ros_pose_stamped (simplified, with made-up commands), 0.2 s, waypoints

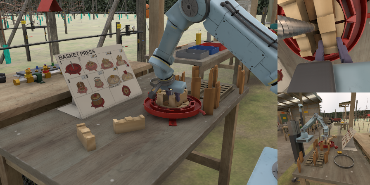R 585 -229 885, 0 -43 -90, -100 1 0, 29. Base. Camera 93 671 1256, 56 -76 -32, -81 -59 -1
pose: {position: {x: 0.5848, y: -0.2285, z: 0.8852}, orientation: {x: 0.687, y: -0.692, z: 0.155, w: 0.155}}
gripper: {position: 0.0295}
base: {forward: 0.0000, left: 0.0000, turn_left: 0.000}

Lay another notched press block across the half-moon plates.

pose: {position: {x: 0.5849, y: -0.2285, z: 0.8852}, orientation: {x: 0.687, y: -0.692, z: 0.156, w: 0.155}}
gripper: {position: 0.0397}
